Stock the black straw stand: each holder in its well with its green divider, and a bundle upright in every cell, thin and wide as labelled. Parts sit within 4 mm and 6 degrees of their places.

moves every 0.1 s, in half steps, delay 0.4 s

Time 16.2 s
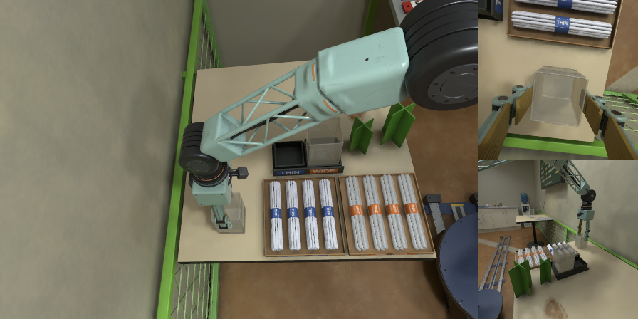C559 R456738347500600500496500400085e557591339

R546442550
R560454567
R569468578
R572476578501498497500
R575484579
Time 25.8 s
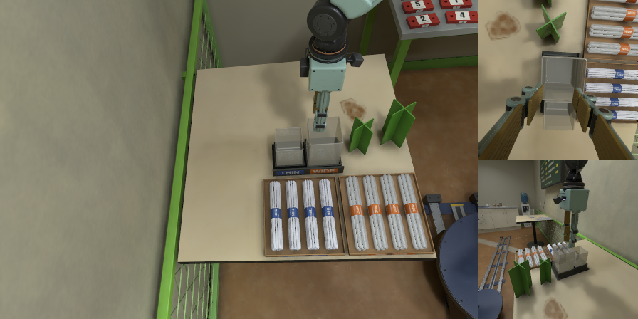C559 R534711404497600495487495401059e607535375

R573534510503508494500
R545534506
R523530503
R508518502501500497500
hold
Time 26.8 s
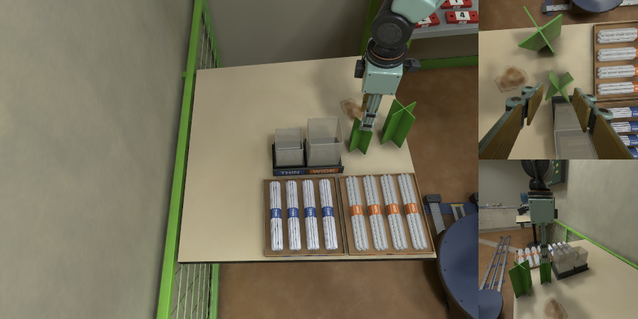C559 R565720408500600500477500403059e614532380

R500528500
R500542500
R500548500
R500546500
R498534501
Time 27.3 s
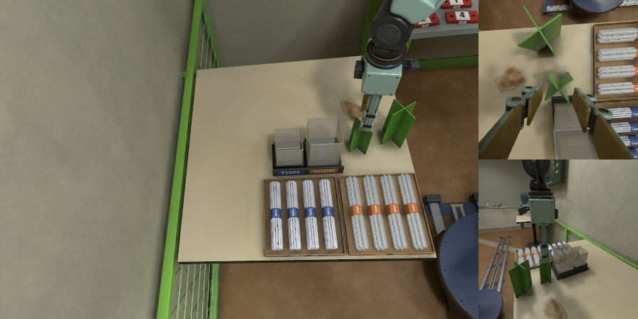C559 R565722408500600500477500403059e611534381

R502516499
hold
hold
R498498501500500500475
hold
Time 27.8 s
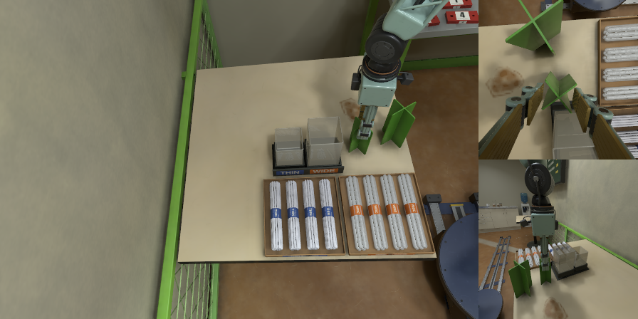C559 R564733408500600500477500403059e606541384

R500500500
hold
hold
hold
hold
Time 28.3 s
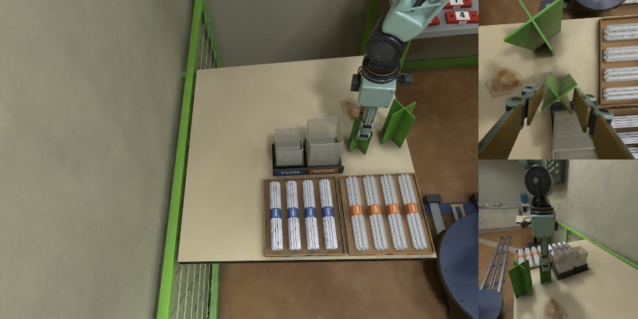C559 R564733408500600500477500403054e606540384

R500500500500500500497
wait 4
R500486500
R500468500
R499442498500498500500
R496424498499496498500
R492408495499492498500
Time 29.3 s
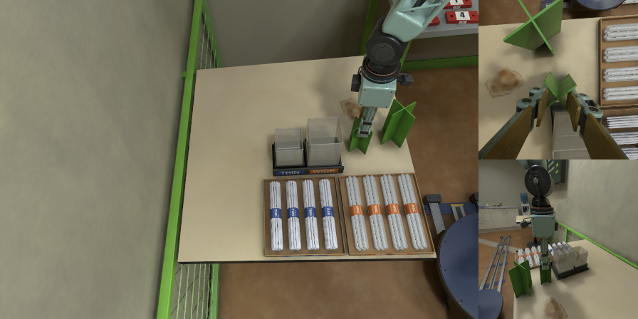C559 R564732408500600500477500403035e606540384

R490400494498488497500
R484396493498486497500
R477398493498484497500
R464402491498482497500
R448410491498480497500
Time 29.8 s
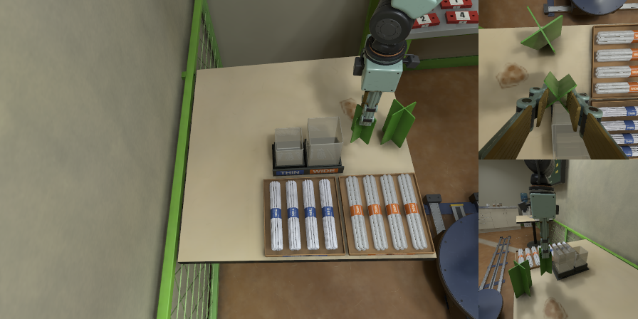C559 R563711407501600500483500401035e618527376

R429430491498478497500
R413448491500478500500
R399470490499478503500
R394484490499478503500
R391502493500478504500
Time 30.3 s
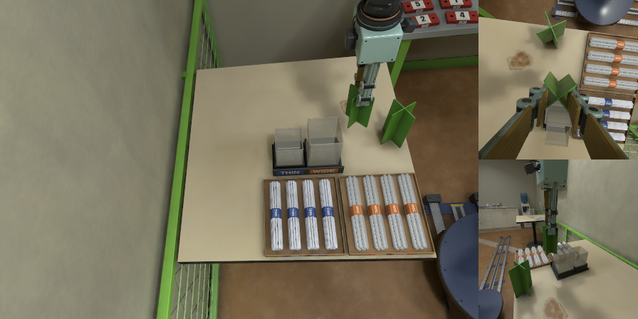C559 R552686405503600499500499400035e625519367

R391514493501480506500
R395526492501480506500
R402540491501480506500
R423556492501480506500
R448564494500484504500
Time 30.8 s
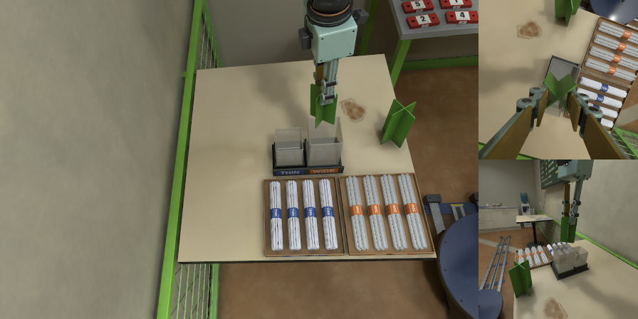C559 R524682402502600500520499402035e611529366

R472558496500490504500
R487544498
R499520498500498504500
R500506500
hold
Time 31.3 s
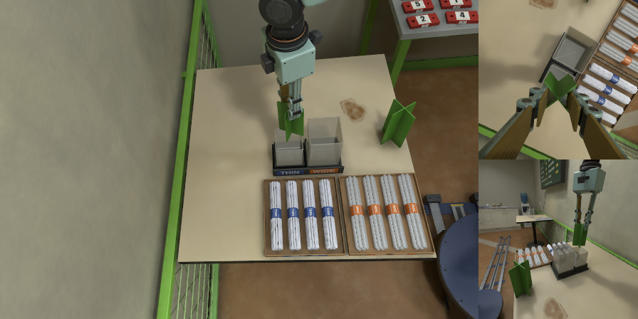C559 R506695401502600500534499406035e596542367

hold
R500514500
R501528502500498500500
R499546503500492500500
R500556500500482500500
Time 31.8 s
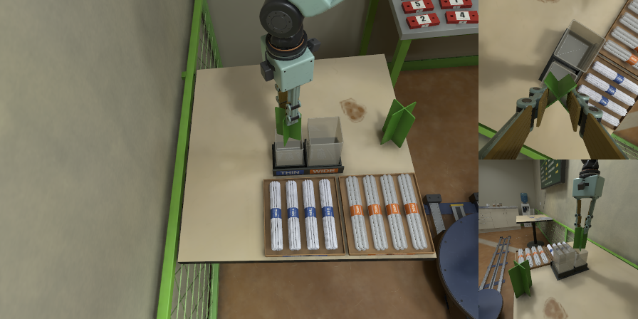C559 R506698400500600500535500406035e595543367

R500564500500474500500
R500568500501468502500
R500566500501466502500
R500564500500468500500
R500558500500474500500
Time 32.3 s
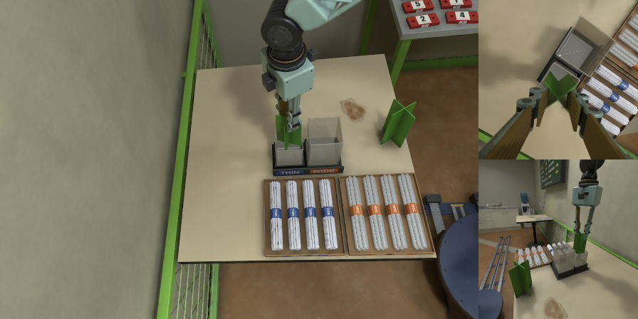C559 R506710401500600500546500411035e590549369

R500550500499482503500
R500538500499490503500
R500530500
R500516500
hold
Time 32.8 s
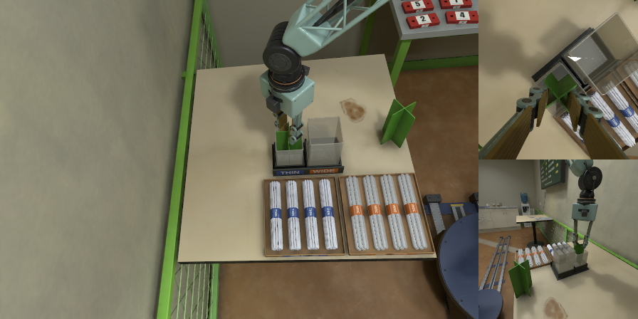C559 R506727401500600500568500426035e583558372

hold
hold
R500500500500500500510
hold
hold
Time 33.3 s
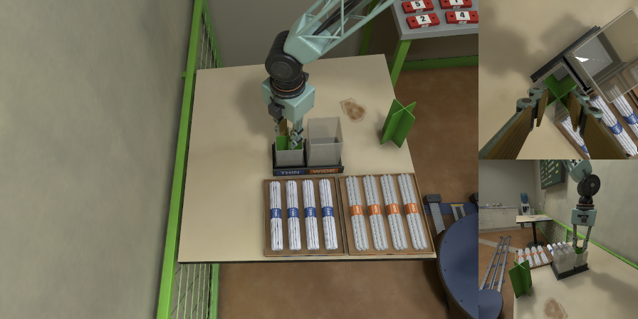C559 R506731401500600500569500428035e582560373

hold
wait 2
R500486500
R500470500
R503448501
R505436501500498500513
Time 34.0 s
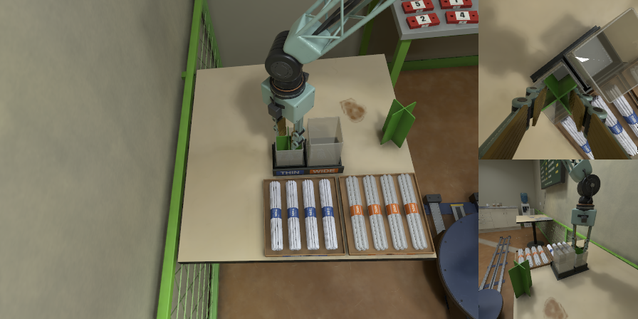C559 R506731401500600500569500428046e582560373

R529428506502494499500
R556426511501488497500
R581442515499484498500
R595462516499482498500
R604478515499482498500
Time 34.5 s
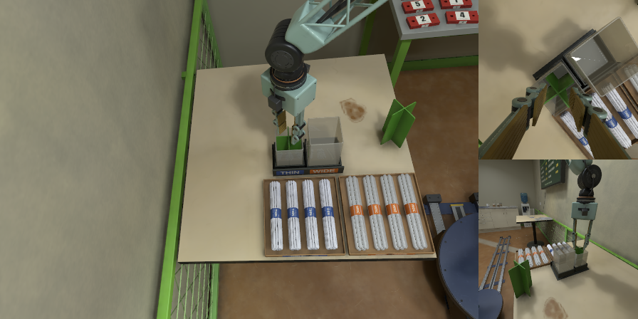C559 R507719401499600500570501428046e589551371

R605484517498482497500
R607492516500482496500
R607494516500482496500
R609494515500484496500
R607498516500484496500
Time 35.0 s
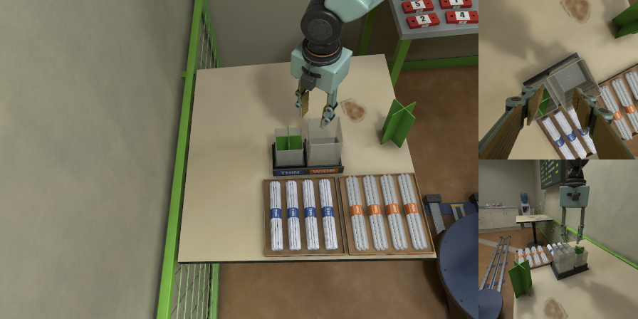C559 R531707405498600500580502440059e607534372

R607500516500482496500
R609502515500482496500
R609506515500482496500
R604508515500484496500
R598514512501486495500
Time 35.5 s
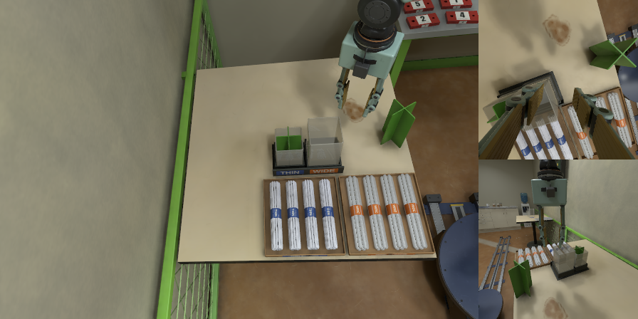C559 R560706409498600500589502454059e622524375

R583518511501488495500
R555524507500490496500
R531524505
R513516502500498496500
hold
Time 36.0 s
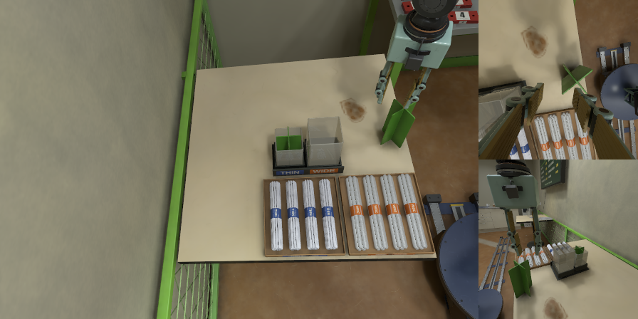C559 R587708412498600500595502468059e634519380

hold
hold
R499514498
R498528497
R498542497
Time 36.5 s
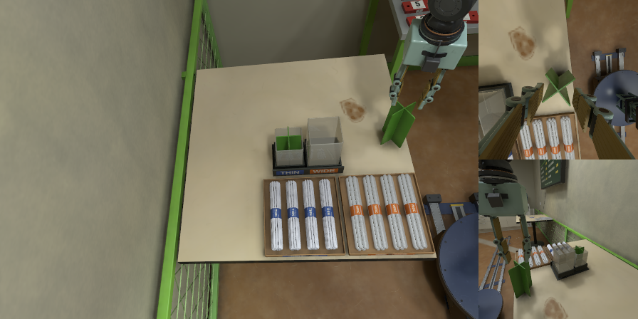C559 R593712413499600500596501471059e634520383

R499548498502500499500
R500544500
R500534500
R501516502
hold
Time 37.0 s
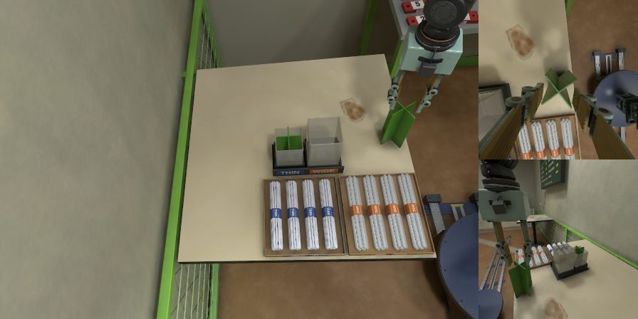C559 R593718413500600500596500471059e627525386

R500500500
R500500500500502500475
hold
hold
hold
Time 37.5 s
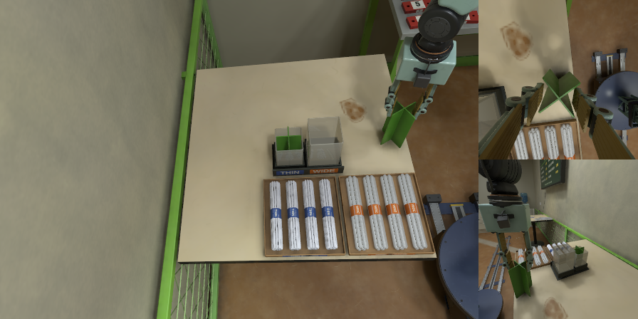C559 R593724413500600501596500471059e624528389

hold
hold
R500500500500500500497
hold
hold
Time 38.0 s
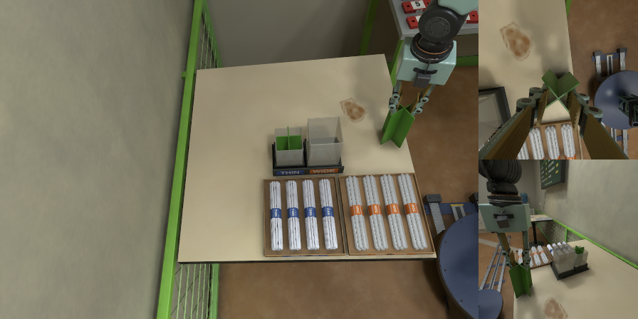C559 R593724413501600500596500471036e624529389

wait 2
R500484500
R497466499
R489440497
R475422494
R459410489499502498500
R443408487499504498500
R433414484
R427418483498504501500
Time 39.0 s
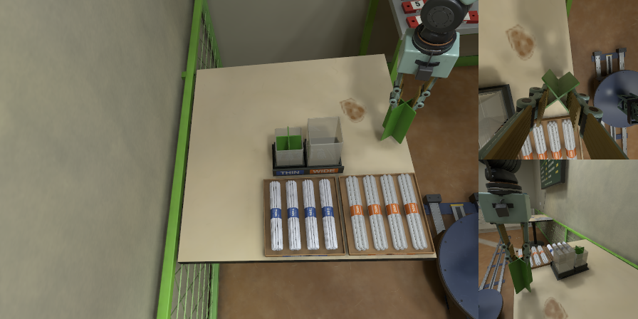C559 R590713412500600501596500470036e631521382

R422422481498504501500
R417428482498504501500
R412436480498504501500
R404446480499506503500
R397462480499506503500
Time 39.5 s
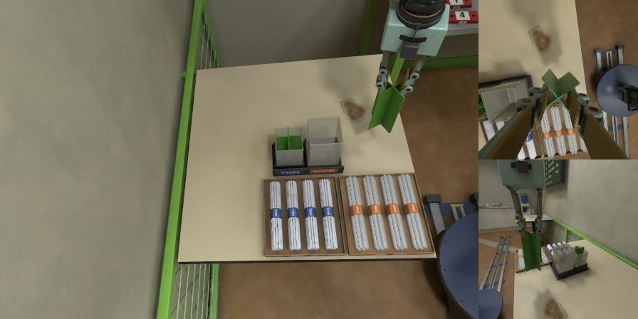C559 R573689408502600500594499467036e636514369

R394476479499506503500
R397498482499504503500
R411512483500504504500
R437524488
R468528493
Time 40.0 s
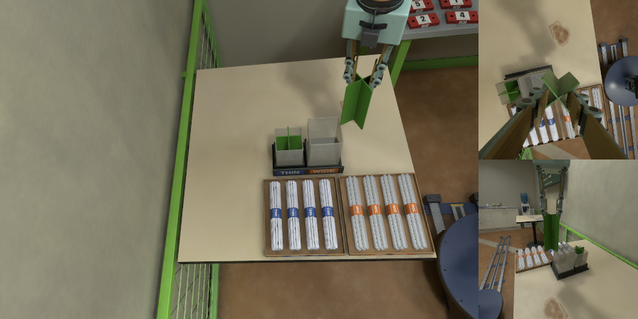C559 R547676403502600500592498462036e628517363

R487518498
R497508499
hold
hold
R498514501
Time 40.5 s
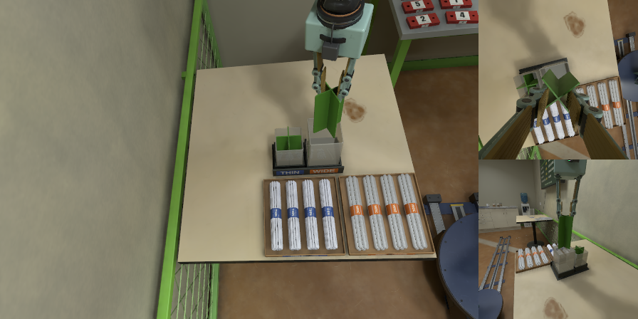C559 R533681400502600500592499460036e618523364

R500528500501502502500
R497550499501510502500
R499566498500518500500
R500584500498526501500
R501592502498532501500
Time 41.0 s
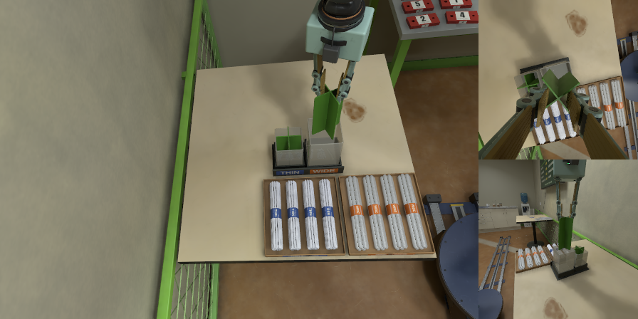C559 R533684400500600500592500460036e617524364

R503592501501534502500
R499592498501532502500
R501578497501526502500
R500562500500520500500
R500546500
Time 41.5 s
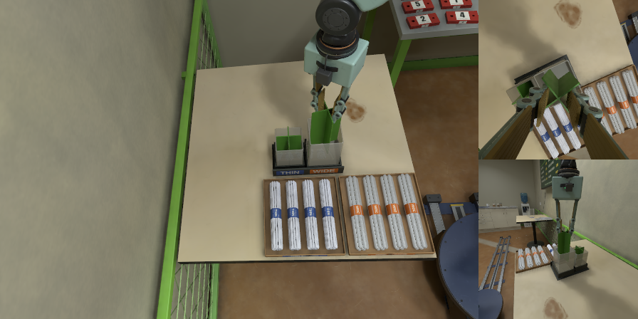C559 R533706400500600500579500438036e606534369

R500532500
R502514499501500502500
hold
hold
R500502500500500500510
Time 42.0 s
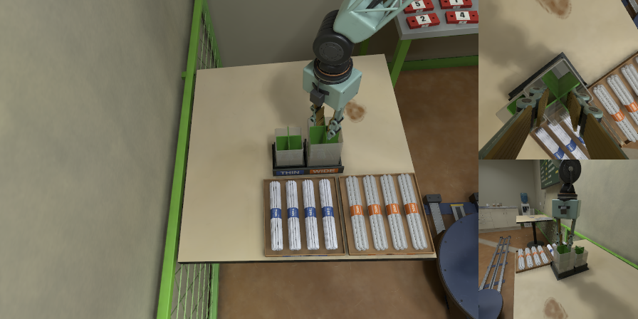C559 R533722400500600500569500427036e598542373

hold
hold
hold
hold
hold
hold
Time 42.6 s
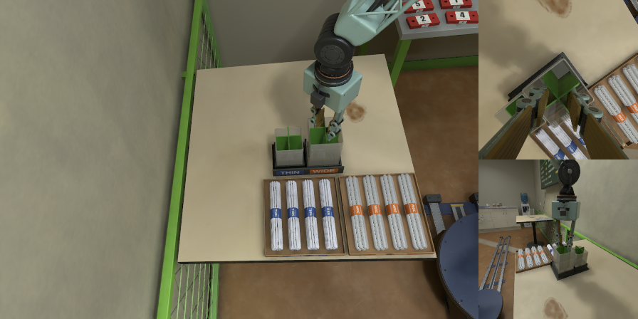C559 R533722400500600500569500427040e598542372

hold
R500486500
R500470500
R500452500
R499446494502498499492
R498450469510490494500
R495466440517484490500
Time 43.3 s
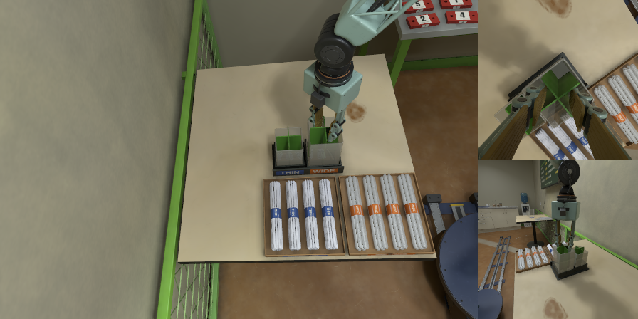C559 R533720400500600500569500427046e599541372

R494492422524480486500
R494510420526478485500
R492524416526478485500
R497530416526478485500
R498534418525478487500
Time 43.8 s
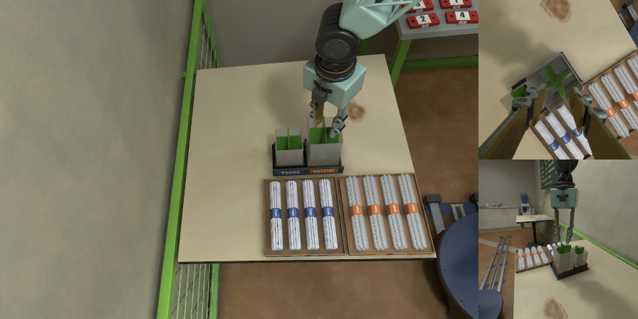C559 R533709391503600509574503433046e601534358

R496536419525476487500
R499538419525476487500
R499542419526478489500
R499542419524478490500
R499544419524478490500
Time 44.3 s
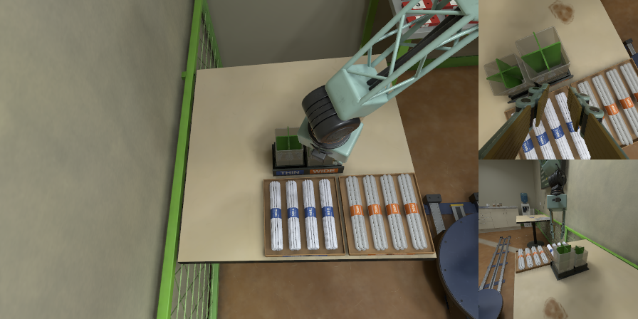C559 R532716370511593534587507452038e589542333

R500546421526478489500
R500546421526478489500
R499548419526478489500
R500552421524478490500
R500554430523478491500
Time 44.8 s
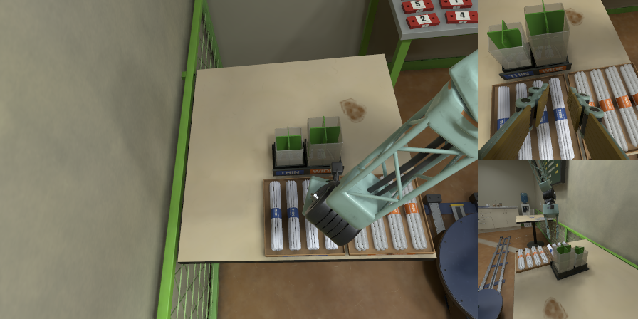C559 R531727348511581557596506473038e578557305

R500550442519482493500
R501542462512488497500
R500532481504494500500
R500516496500498500500
hold
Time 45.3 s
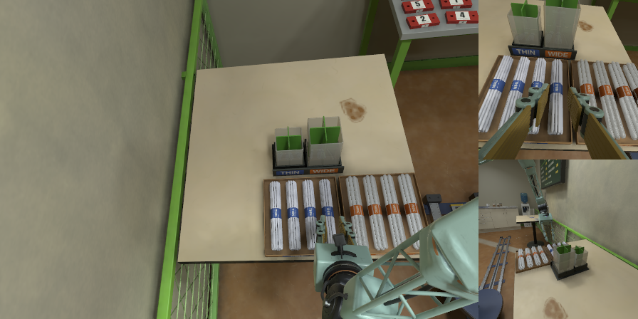C559 R531741328505565576600501493038e571579277

hold
hold
R500514500
R500526500500498500500
R500532500
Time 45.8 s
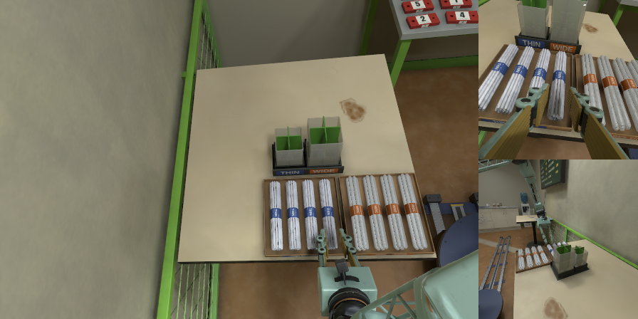C559 R531746324502561579600500497038e569584273

R500532500
R500530500
R501526502
R500512500
R500506500
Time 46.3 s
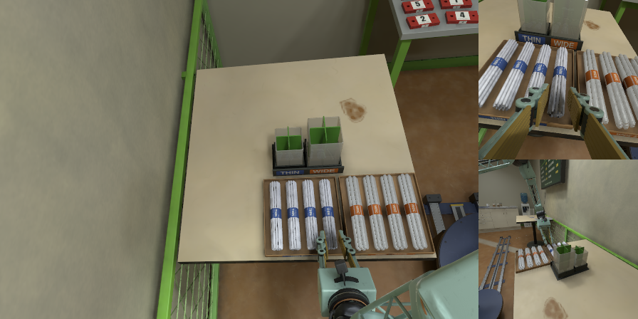C559 R531751324502561579600500498038e567590272

hold
R500500500498500501493
hold
hold
hold
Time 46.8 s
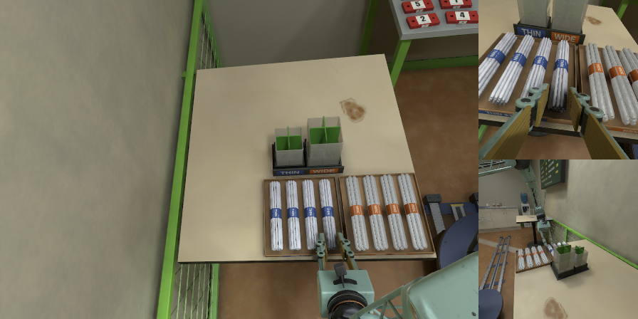C559 R531756324502561579600500498038e566593271

hold
hold
hold
hold
R500484500
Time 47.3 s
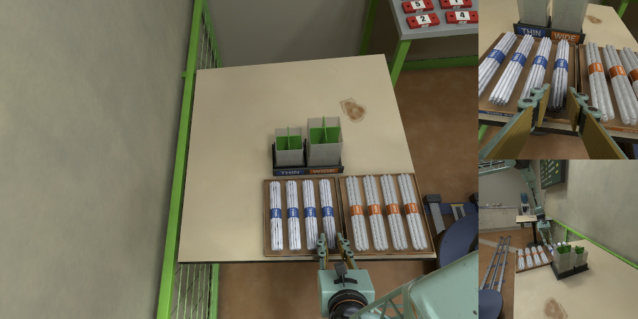C559 R531756324501562579600500498033e566592272

R500466500
R496442505495502499500
R490426511488502500500
R483416522478506502500
R479414531469508499500
R473418537465508500500
R473422537462508502500
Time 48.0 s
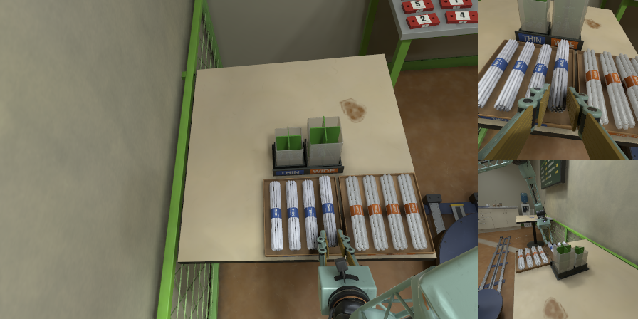C559 R530745325502565576600500498033e570581276

R473424537462508502500
R472426540462508502500
R473428541462508502500
R474428543460508503500
R475430545461508505500
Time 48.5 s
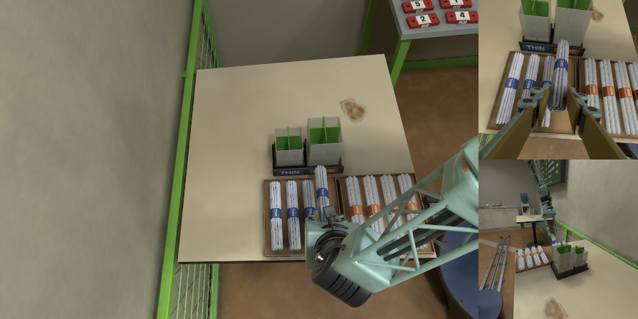C559 R524723334505585552600500491033e582552302

R476430547461508505500
R476430549461508505500
R476432554461506505500
R476434558462506506500
R477434563462508506500
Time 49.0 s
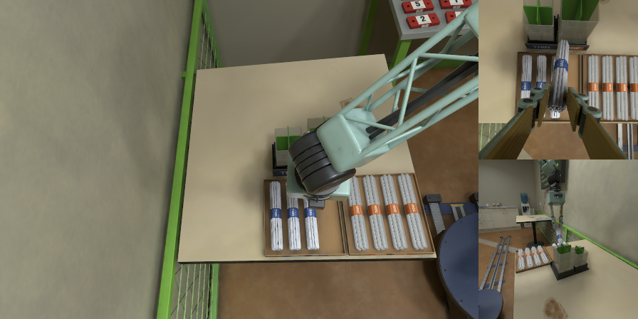C559 R517704345504598519599499485033e595536328

R480436568460508507500
R479440575461506509500
R480446584461506509500
R480450591461506509500
R477464599461506509500
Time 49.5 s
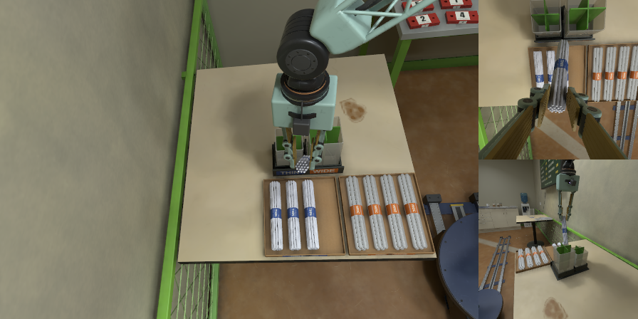C559 R511685361499599485598498479033e604531351

R477474602462506511500
R476490598467506510500
R479504587471504510500
R484518563479504508500
R492524537487504505500
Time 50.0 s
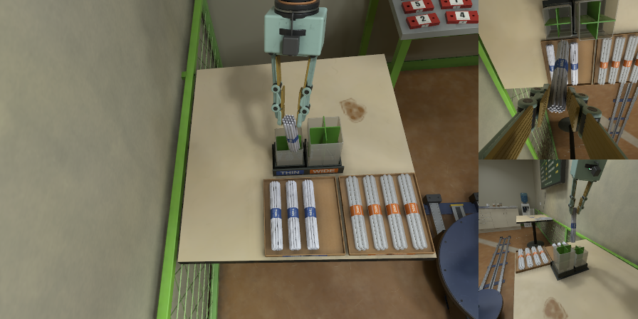C559 R505673385489588454597499474033e605538378

R496518514493502504500
hold
hold
hold
R502512499
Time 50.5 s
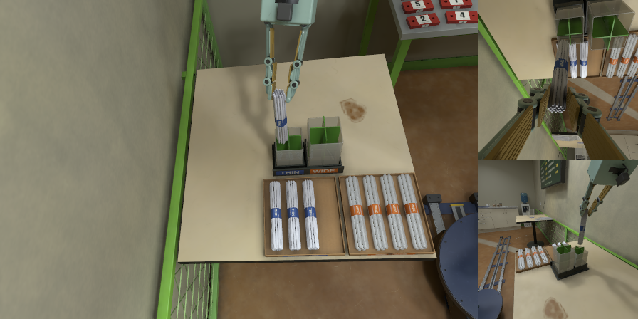C559 R502675400483578440596500472033e602550395

R503524498
R503534498
R503538501
R501552502
R501568502
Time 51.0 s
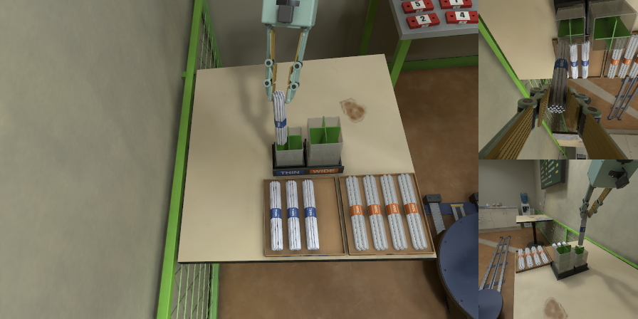C559 R502678400483578440596500472033e601551395

R500586500
R500594500
R500586500
R500568500
R500548500
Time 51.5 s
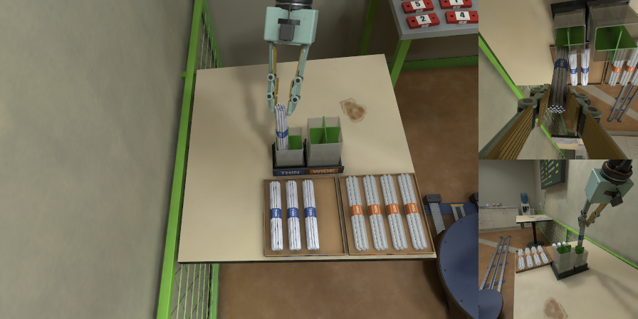C559 R502694400483578440596500472033e597558398

R500532500
R500516500
R500504500
hold
hold
